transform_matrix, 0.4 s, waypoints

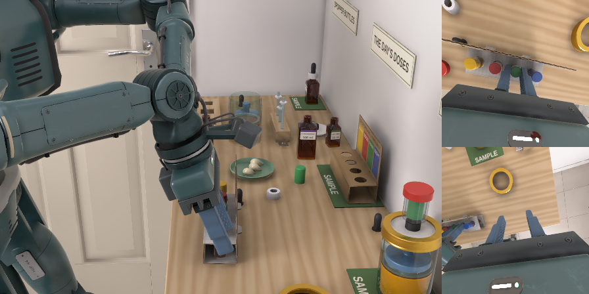R 448 -353 165, 34 -1 -94, -3 -100 0, 44. L 449 -131 70, 34 -2 -94, -4 -100 1, 20. Base. Camera 429 -1000 589, 2 91 -42, 100 -3 0
right matrix: 0.938 -0.029 0.345 0.448 -0.028 -1.000 -0.010 -0.353 0.345 0.000 -0.939 0.165; gripper: 0.044
left matrix: 0.938 -0.038 0.344 0.449 -0.034 -0.999 -0.020 -0.131 0.344 0.007 -0.939 0.070; gripper: 0.020
base: 0.000 0.000 0.000

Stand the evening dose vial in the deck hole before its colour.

right matrix: 0.939 -0.033 0.343 0.448 -0.032 -0.999 -0.010 -0.352 0.344 -0.002 -0.939 0.165
left matrix: 0.937 -0.040 0.347 0.449 -0.037 -0.999 -0.014 -0.131 0.348 0.000 -0.938 0.068; gripper: 0.035
base: 0.000 0.000 -0.001
